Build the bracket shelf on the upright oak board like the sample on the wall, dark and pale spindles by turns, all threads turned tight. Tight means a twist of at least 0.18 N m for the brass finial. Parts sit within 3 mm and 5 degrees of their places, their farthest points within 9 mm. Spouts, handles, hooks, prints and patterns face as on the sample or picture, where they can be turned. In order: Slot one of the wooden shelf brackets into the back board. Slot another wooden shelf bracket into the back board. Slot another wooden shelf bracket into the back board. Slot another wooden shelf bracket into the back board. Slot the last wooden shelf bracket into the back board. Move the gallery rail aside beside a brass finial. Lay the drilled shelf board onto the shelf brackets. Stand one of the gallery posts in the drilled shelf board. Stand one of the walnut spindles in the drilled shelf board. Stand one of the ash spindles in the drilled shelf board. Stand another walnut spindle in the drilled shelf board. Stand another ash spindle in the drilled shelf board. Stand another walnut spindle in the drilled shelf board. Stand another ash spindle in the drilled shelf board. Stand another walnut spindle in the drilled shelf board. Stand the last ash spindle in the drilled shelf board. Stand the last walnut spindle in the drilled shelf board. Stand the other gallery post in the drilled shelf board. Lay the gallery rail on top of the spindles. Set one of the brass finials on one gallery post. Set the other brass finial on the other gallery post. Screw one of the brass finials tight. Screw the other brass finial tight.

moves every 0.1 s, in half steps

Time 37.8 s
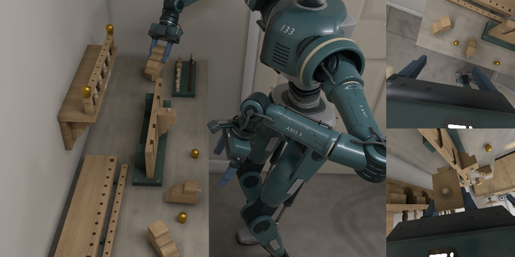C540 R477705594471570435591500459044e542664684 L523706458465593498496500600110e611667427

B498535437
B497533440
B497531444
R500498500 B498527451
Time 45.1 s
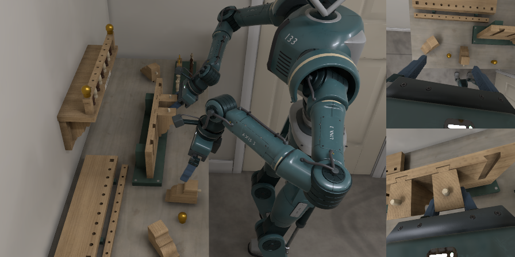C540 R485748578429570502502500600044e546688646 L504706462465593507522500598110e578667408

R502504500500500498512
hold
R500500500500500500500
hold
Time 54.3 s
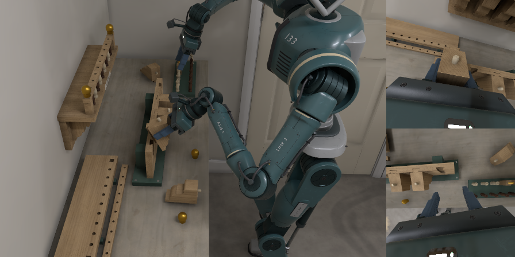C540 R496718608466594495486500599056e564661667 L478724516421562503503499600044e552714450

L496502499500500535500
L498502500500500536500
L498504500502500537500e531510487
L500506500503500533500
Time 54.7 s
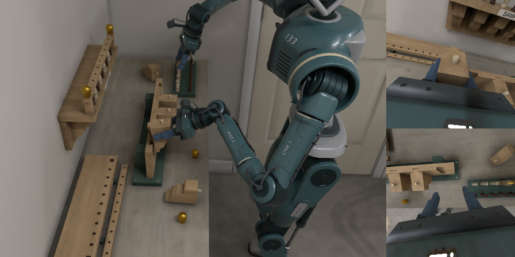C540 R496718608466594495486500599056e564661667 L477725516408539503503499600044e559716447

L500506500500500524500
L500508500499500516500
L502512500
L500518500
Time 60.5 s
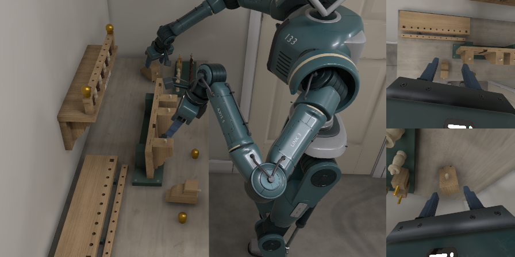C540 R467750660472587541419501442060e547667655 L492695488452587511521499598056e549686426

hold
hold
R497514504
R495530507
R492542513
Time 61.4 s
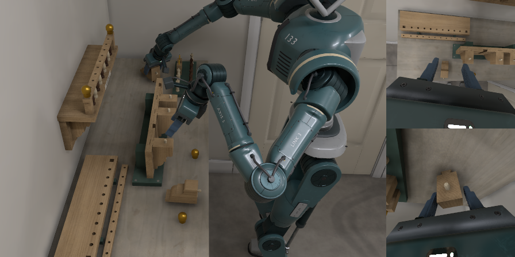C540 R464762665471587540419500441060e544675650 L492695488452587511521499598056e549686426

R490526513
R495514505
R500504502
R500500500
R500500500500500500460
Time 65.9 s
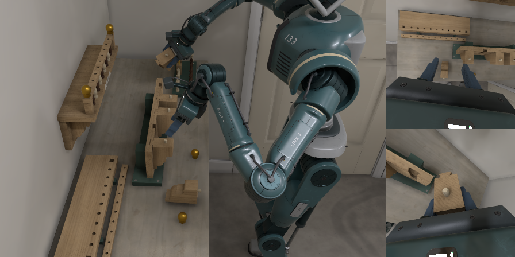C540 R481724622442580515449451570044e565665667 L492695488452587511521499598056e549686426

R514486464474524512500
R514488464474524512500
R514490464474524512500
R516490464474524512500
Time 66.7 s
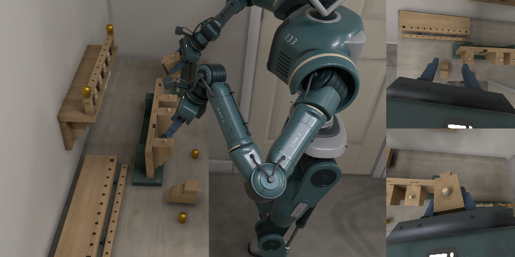C540 R488720606434575505486480597044e565670666 L492695488452587511521499598056e549686426

R514498466472522510500e495510495
R512504465472520510500e493518491
R501512472477516506500e493520493
R491518480483512503500e489514492
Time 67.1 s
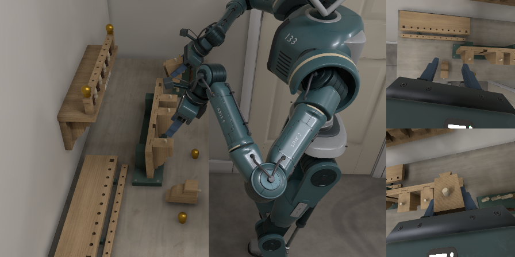C540 R489722599430571501500498600044e563673665 L492695488452587511521499598056e549686426

R483522491491506503500
R482524499
R490516500
hold
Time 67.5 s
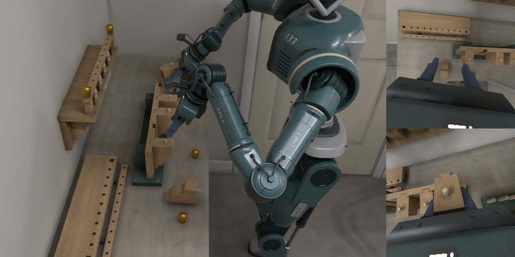C540 R486726599430571501502501600044e562675663 L492695488452587511521499598056e549686426

R500498500
hold
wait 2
R494500501500500510500
R486502502501502520500
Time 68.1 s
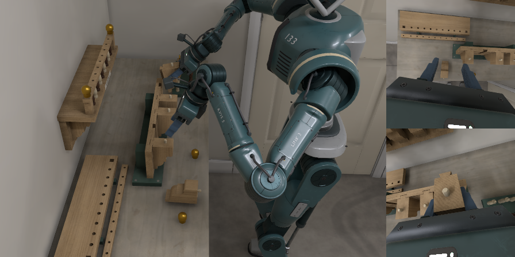C540 R485726599426567501502500600044e562676663 L492695488452587511521499598056e549686426

R484506501502502527500
R484506501501500531500
R488508500500500524500
R494510499501500516500
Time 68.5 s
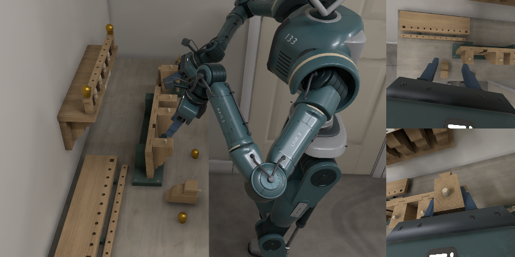C540 R482727599415552502503500600044e564681663 L492695488452587511521499598056e549686426

R498514500
R500518500
R500524500
R500532500
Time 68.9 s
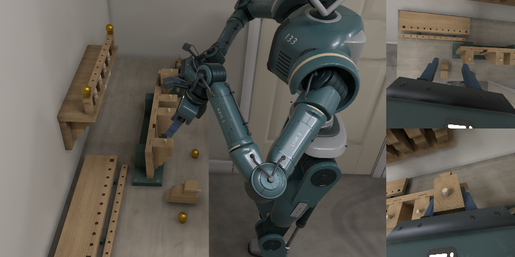C540 R482732599414551503503500600044e564683662 L492695488452587511521499598056e549686426

R500544500
R500554500e498520489
R500552500e498520489
R500544500e497516491
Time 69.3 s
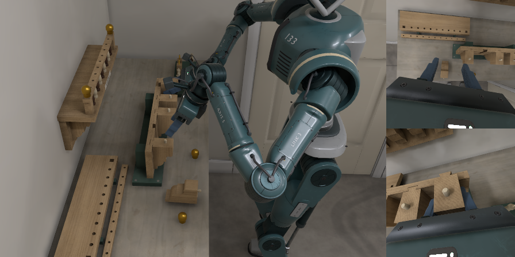C540 R482743599414551503503500600044e564688660 L492695488452587511521499598056e549686426

R500534500
R500522500
R500510500
hold
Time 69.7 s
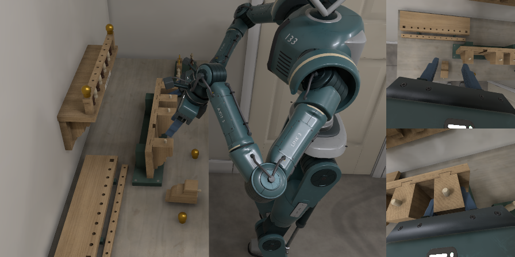C540 R482746599414550503503500600044e563690658 L492695488452587511521499598056e549686426

hold
R500504500
R500502500500500500512
hold
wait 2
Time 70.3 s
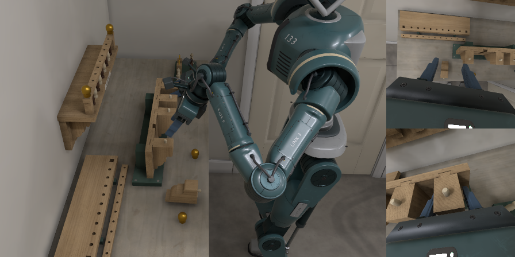C540 R482747599413550503503500600056e563690658 L492695488452587511521499598056e549686426

hold
hold
R520490499 L498506498496506501504
R543480499 L499512496489512502500
R563470498 L499520494483520505500
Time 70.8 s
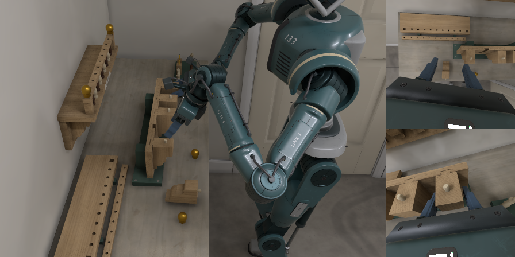C540 R486745599414550503503500600056e566689660 L491696487452587510525503597060e550686426

R569462497500500498500 L497524493479526507500
R553446499502498490500 L497528493478528509500
R532428503501496480500e506442525 L499528494478528509500
R512412504503494472500 L499526494477528506500
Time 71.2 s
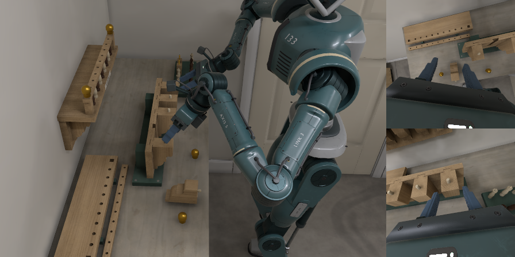C540 R498733599417556502501499600056e570682666 L491702486449586506543520588060e553686423

R499406504504492466500 L499524494477530506500
R493402503502488464500 L501526494477530506500
R495400505500488464500 L503526494477528506500
R497402504500490464500 L503524494477528504500
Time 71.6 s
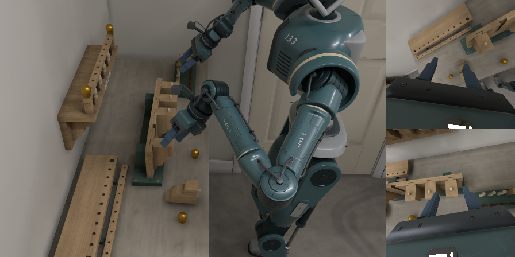C540 R497715600432573498494498600056e569668668 L491707485446584503558535574060e556685421

R498410502500490465500 L503524494477528504500
R498430500498490473500 L503524496477530504500
R500454500499494482500 L503524496477530504500
R500478500500498490500 L505524497477528504500
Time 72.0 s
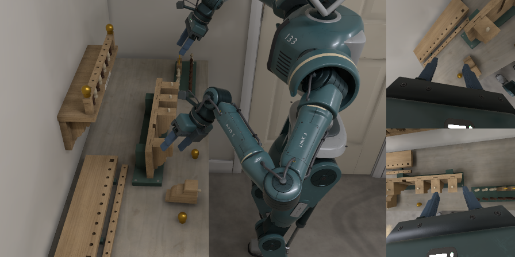C540 R497696601451587493486500599056e564661667 L492712484443582500572550549060e558684419

R500494500 L505524497477528504500
R500500500 L505524495477528504500
L507522495477530504500
L507522497477530504500
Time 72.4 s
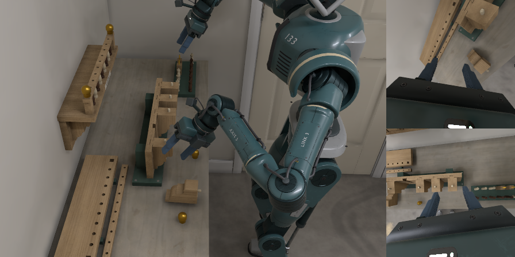C540 R497695601452588493486500599056e563660667 L493718483440580499578559523060e561683418

L507522497475528504500
L508522499475528504500
L508520499477528502500
L509520497477528502500
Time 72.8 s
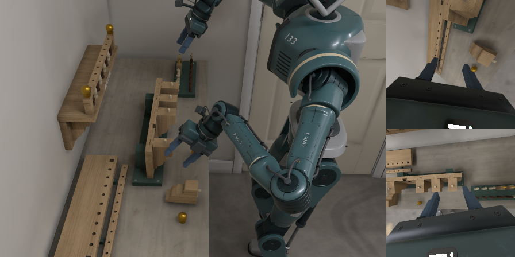C540 R497695601452588493486500599056e563660667 L494722482437578498578562495060e563683417

L509522497475528502500
L511522498475530502500
L511520498477530502500
L510520500477528504500
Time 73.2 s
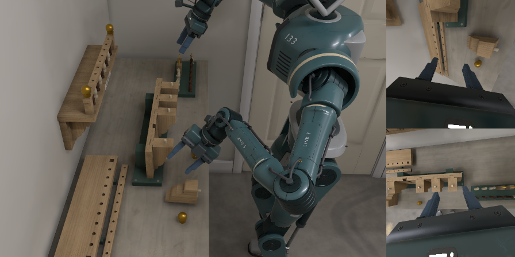C540 R497695601452588493486500599056e563660667 L496727482435576498573560467060e565682415

L512520500475528504500
L512520500475528502500
L512518500477528502500
L514518500477528502500
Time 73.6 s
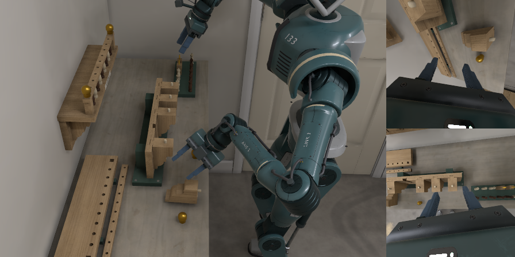C540 R497695601452588493486500599056e563660667 L499731482433574498562554442060e566682415

L514520500475528502500
L514520500475528502500
L514518500475530502500
L516518503477530502500
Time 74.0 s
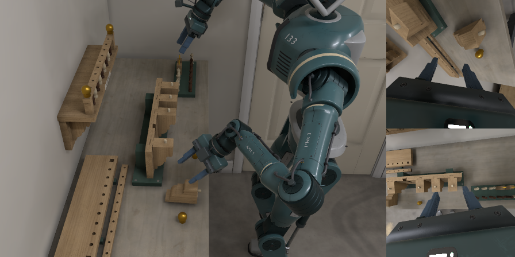C540 R497695601452588493486500599056e563660667 L502735482432573499546542421060e568682414

L516518503477528502500
L518518503477528502500
L518518503477528502500
L518518503475528502500
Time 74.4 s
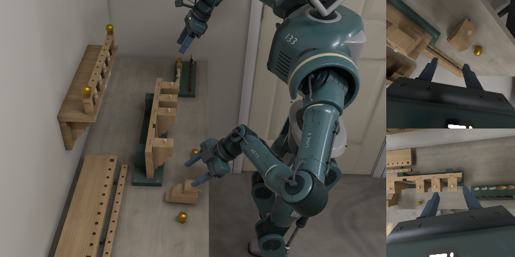C540 R497695601452588493486500599056e563660667 L505739482430572501527528408060e569681413

L518516503475530502500
L520516503477530502500
L520518503477528502500
L517522505479528503500
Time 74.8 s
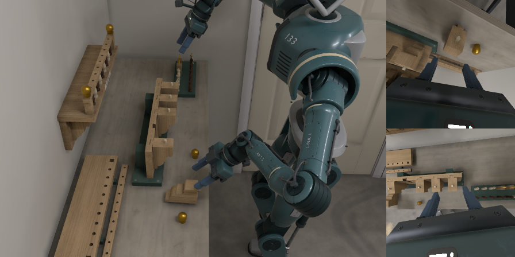C540 R497695601452588493486500599056e563660667 L510743483430571504505510401060e571681413

L513526504481526503500
L502532502488516502500
L493534503494508499500
L494522501
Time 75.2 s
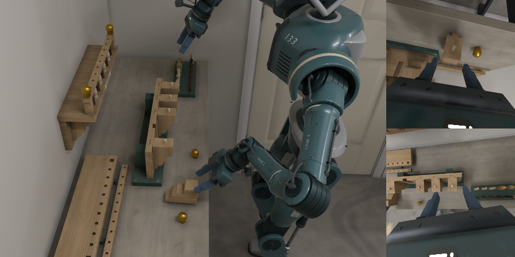C540 R497695601452588493486500599056e563660667 L510749484430571506492500400060e571683414

L498508502500500500500
hold
hold
L494514499
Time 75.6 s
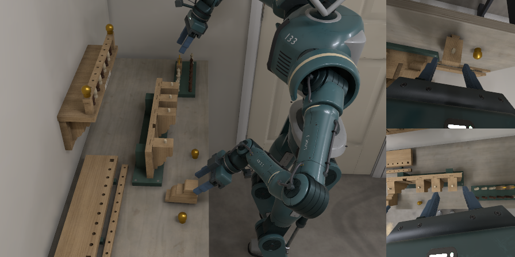C540 R497695601452588493486500599056e563660667 L510751484430571506491500400060e570684414

L486528500
L477536502
L473536506502500500500
L469534503e479518519
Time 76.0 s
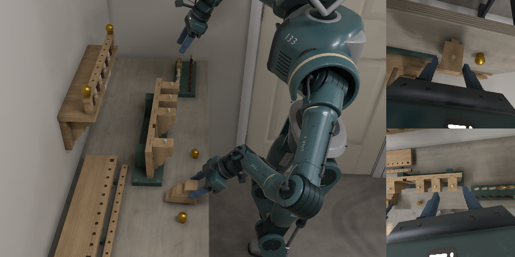C540 R497695601452588493486500599056e563660667 L506757484429571506492501400060e568688416

L467532503
L471528503
L479520503
L488510500
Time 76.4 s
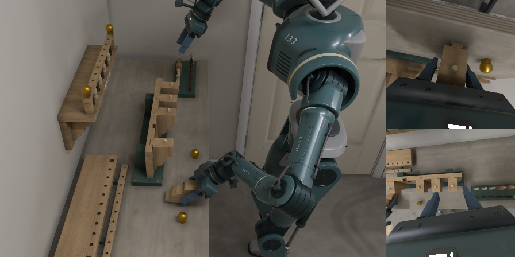C540 R497695601452588493486500599056e563661667 L500763485429570507492501400060e565691419

L496504499
hold
L502500500500498500460
L500500500500500500460
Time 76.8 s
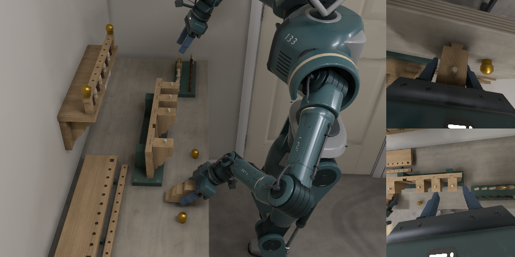C540 R497695601452588493486500599056e563661667 L499764485429570506492501400055e564691420

L500500500500500500460
L500500500500500500460
L500500500500500500490
L500500500500500500490
L500500500500500500490
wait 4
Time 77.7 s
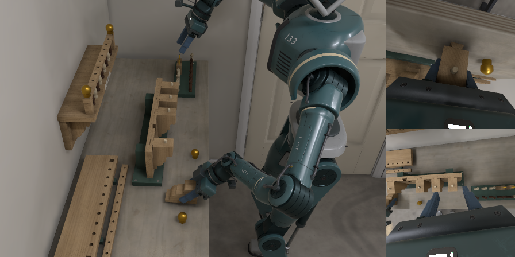C540 R497695601452588493486500599056e563661667 L499764485429570506492501400044e564691420

L500484500
L498464502
L491442503502498500500
L487428504504494499500
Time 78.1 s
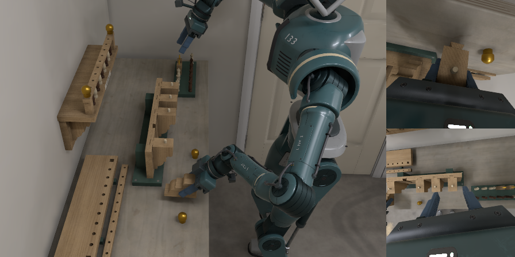C540 R497695601452588493486500599056e563661667 L498755485429571506493502400044e564688418

L481424507508490499500
L476430508510490500500
L480448509508492499500
L487466506506494501500
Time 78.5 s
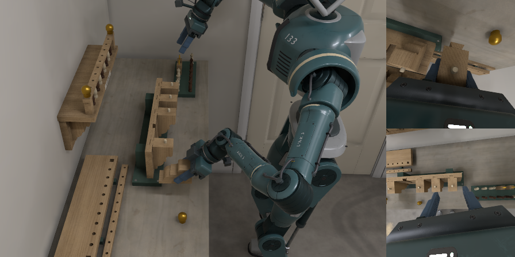C540 R497695601452588493486500599056e563661667 L494742487430571506500508400044e562684417

L491484503
hold
L500498500
hold
L500496500502498500500
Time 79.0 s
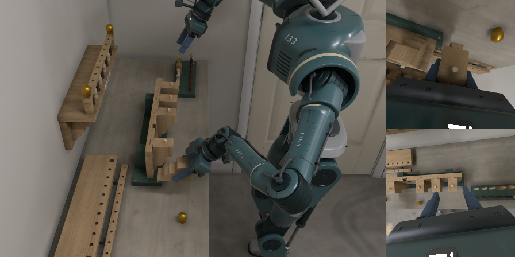C540 R497695601452588493486500599056e563661667 L493741487429570506501509400044e562683417

L493482505506494499500
L484462510511490498500
L477442516516482499500
L472434522523476498500
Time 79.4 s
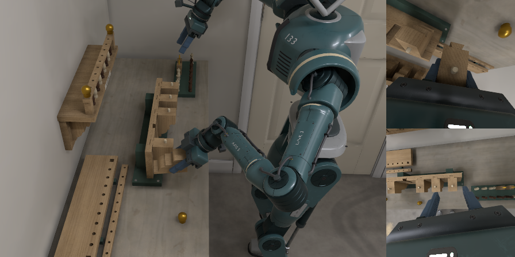C540 R497695601452588493486500599056e563661667 L490731490429571506511519402044e560683418

L472436522527474498500
L476444522527474498500
L480452521527474498500
L482458521527474498500
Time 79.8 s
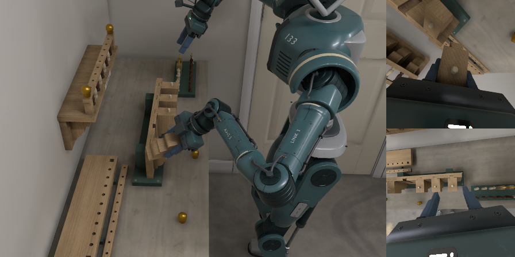C540 R497695601452588493486500599056e563661667 L485720494430571506530538412044e554683421

L484466522525474498500
L484470522525474498500
L486474522527474498500e476506522
L489478520527474498500
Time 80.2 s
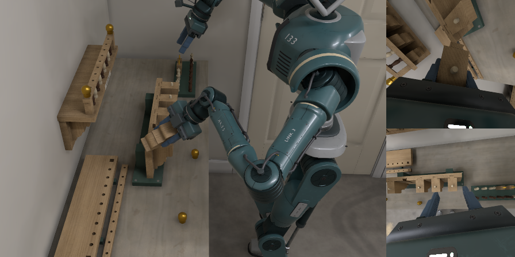C540 R497695601452588493486500599056e563660667 L482714499430571506547552429044e549685426

L491482521524472500500
L492484521525474498500
L492486521527474498500
L492490521527474498500
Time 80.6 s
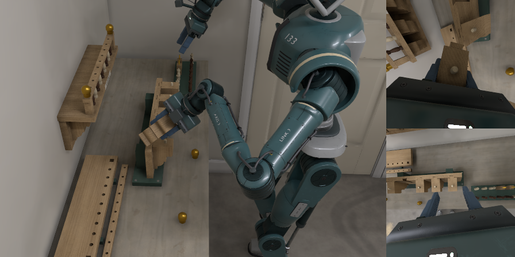C540 R497695601452588493486500599056e563660667 L480711504430571506560563451044e545688431

L492492521525474498500
L494492521525474498500
L494494521527474498500
L496496522526474500500
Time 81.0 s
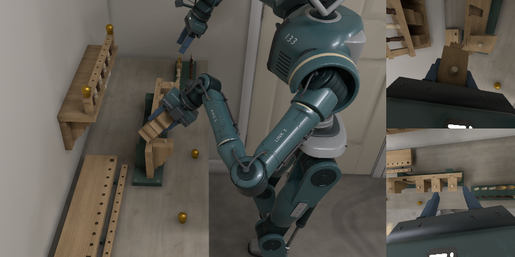C540 R497695601452588493486500599056e563660667 L479710508430571505568569477044e542692437

L497498520524474500500
L496498522525474498500
L496498522527472498500
L498500522527474498500
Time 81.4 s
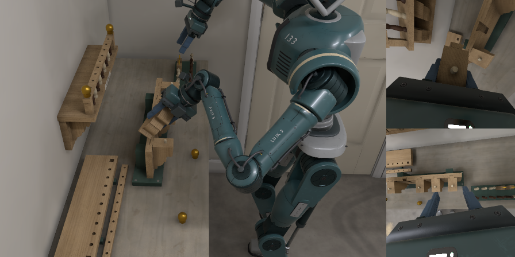C540 R497695601452588493486500599056e563660667 L478709513429571505571570505044e540697443

L499500520527474498500
L499498520527474498500
L499500520525474498500
L499502520524474500500
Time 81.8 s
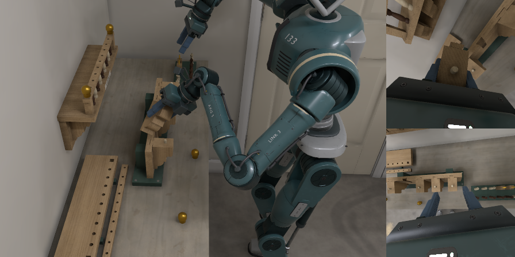C540 R497695601452588493486500599056e563660667 L477709517430571504568566532044e540702450

L498502522526474500500
L500502522527474498500
L501500520527474498500
L503502521525474498500
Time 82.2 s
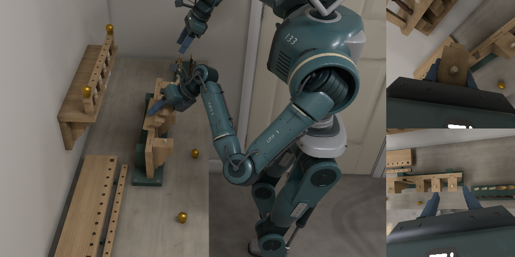C540 R497695601452588493486500599056e563660667 L477710522430571504560556557044e540707457

L505504521525474498500
L505504521526474500500
L505506521526474500500
L507506519525474498500
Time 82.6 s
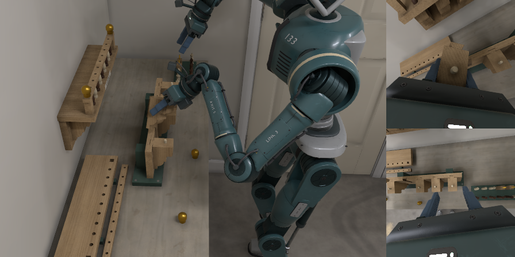C540 R497695601452588493486500599056e563660667 L478712526429571504547543577044e542712464

L509508520525472498500
L511508520526472500500
L517512521526474500500e518522525
L525518520527474498500
